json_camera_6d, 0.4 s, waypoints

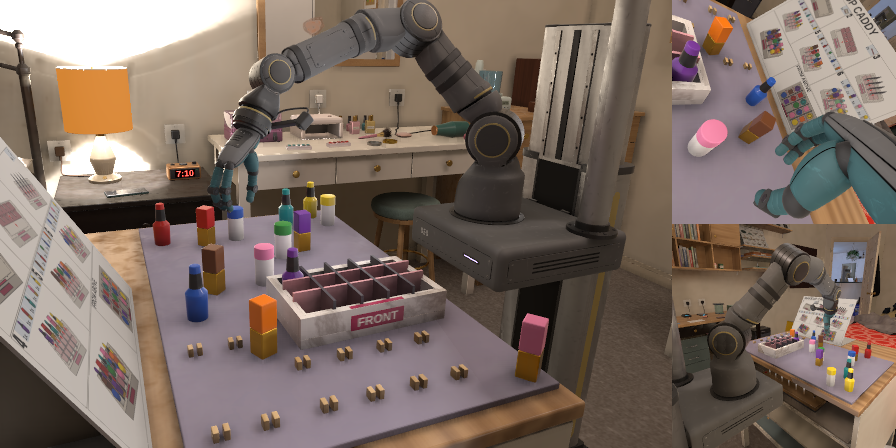R -160 -38 878, -1 93 37, -57 30 -77, 39, tips 13 13 104, 18 65 105, 4 65 105. Base. Camera 377, 2 -95 -32
{"arm": {"position": [-0.160, -0.038, 0.878], "rotation": [0.820, 0.220, -0.528, -0.572, 0.295, -0.765], "gripper": 0.039, "thumb": [0.013, 0.013, 0.104], "index": [0.018, 0.065, 0.105], "middle": [0.004, 0.065, 0.105]}, "base": [0.000, 0.000, 0.000]}

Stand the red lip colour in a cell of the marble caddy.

{"arm": {"position": [-0.241, -0.060, 0.992], "rotation": [0.921, 0.145, -0.362, -0.389, 0.283, -0.877], "gripper": 0.039, "thumb": [0.013, 0.013, 0.104], "index": [0.018, 0.065, 0.105], "middle": [0.004, 0.065, 0.105]}, "base": [0.000, 0.000, 0.000]}
